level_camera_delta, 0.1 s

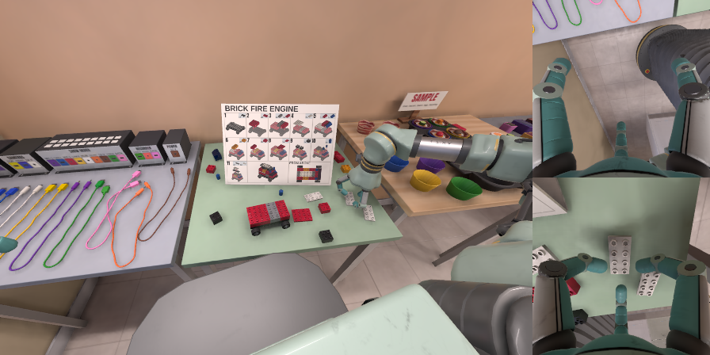R 311 504 397, 0 100 0, 80 0 -60, 43, tips 0 -29 132, 26 15 133, -25 15 133. L -434 237 68, 0 100 0, 88 0 47, 142, tips 0 82 147, 71 -41 147, -71 -41 147. Base. Head -18 45. Camera 527, 0 71 71, 100 0 0

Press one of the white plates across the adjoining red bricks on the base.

R499500500500500500501t500499501i500500500m500500500 L500500500500500500500 B500500500
